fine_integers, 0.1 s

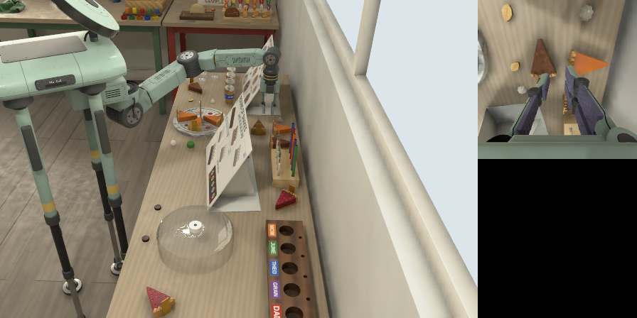R 833 -115 118, -2 0 -100, 84 -55 -1, 26. Base. Camera -129 -1572 1045, 40 72 -57, 88 -48 2
83345,-11461,11825,-27598,-14902,225,2561,0,0,0

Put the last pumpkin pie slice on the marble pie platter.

85246,-12813,11425,-27509,-15072,-2,2501,0,-14,-3
